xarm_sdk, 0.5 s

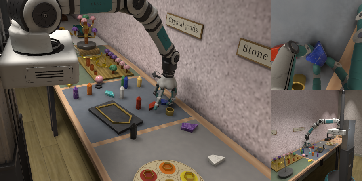R 645 286 817, 0 0 -100, 85 -52 0, 36, tips 0 -25 147, 107 -35 134, 16 23 147, -15 21 146, -105 -34 136. Base. Camera 104 -775 1480, 29 84 -46, 95 -30 6
arm.set_servo_cartesian([645.1, 286.3, 817.3, -180.0, 0.2, 58.4])
arm.set_gripper_position(195)
arm.move_thumb(0.0, -25.3, 146.5)
arm.move_index(106.8, -34.7, 134.4)
arm.move_middle(15.8, 22.7, 147.1)
arm.move_ring(-14.9, 20.5, 146.3)
arm.move_little(-104.9, -33.8, 136.3)
base.move(0.0, 0.0, 0.0)

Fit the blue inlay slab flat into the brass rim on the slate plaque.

arm.set_servo_cartesian([644.5, 286.5, 827.8, -180.0, 0.2, 58.4])
arm.set_gripper_position(115)
arm.move_thumb(0.0, -14.4, 141.6)
arm.move_index(97.7, -31.7, 141.1)
arm.move_middle(9.2, 13.2, 142.7)
arm.move_ring(-9.4, 14.2, 142.6)
arm.move_little(-94.8, -30.6, 143.0)
base.move(-0.1, -0.2, 0.0)
